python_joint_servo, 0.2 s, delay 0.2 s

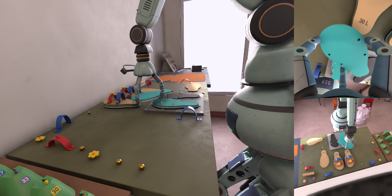R joints 5 22 121 2 28 95, 389 -37 70, 0 1 -100, -21 -98 -1, 120, tips 0 -69 147, 58 33 147, -60 34 147. Torso joints 261. Base. Camera 161 571 254, 33 -90 -29, -94 -32 -8
arm.servo_j([0.093, 0.382, 2.117, 0.041, 0.491, 1.655])
arm.gripper.move(0.120)
arm.move_thumb(0.000, -0.069, 0.147)
arm.move_index(0.058, 0.033, 0.147)
arm.move_middle(-0.060, 0.034, 0.147)
torso.move(0.261)
base.move(0.000, 0.000, 0.000)

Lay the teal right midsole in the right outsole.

arm.servo_j([0.351, 0.338, 2.222, 0.120, 0.442, 1.851])
arm.gripper.move(0.106)
arm.move_thumb(0.000, -0.060, 0.148)
arm.move_index(0.044, 0.025, 0.148)
arm.move_middle(-0.047, 0.027, 0.148)
